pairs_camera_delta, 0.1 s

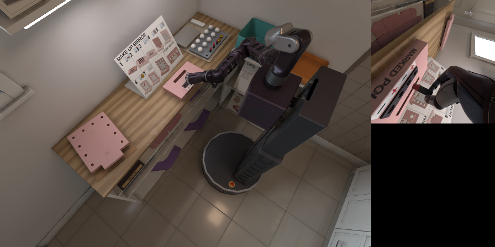R 15 -282 1148, -47 -48 74, -84 51 -21, 4, tips 14 28 104, 13 50 105, 6 37 55, -8 35 49, -18 34 44. Base. Camera 1817, -4 -43 -90

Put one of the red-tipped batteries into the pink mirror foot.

position x=+0 y=+7 z=+8 rotation rx=+1.3 ry=-0.8 rz=+0.2 grip=-4 thumb thumb_x=+1 thumb_y=+5 thumb_z=-2 index index_x=+1 index_y=-7 index_z=-2 middle middle_x=+0 middle_y=+0 middle_z=+0 ring ring_x=+0 ring_y=+1 ring_z=-1 little little_x=+0 little_y=+0 little_z=+0 | base forward=+0 left=+0 turn_left=+0.0
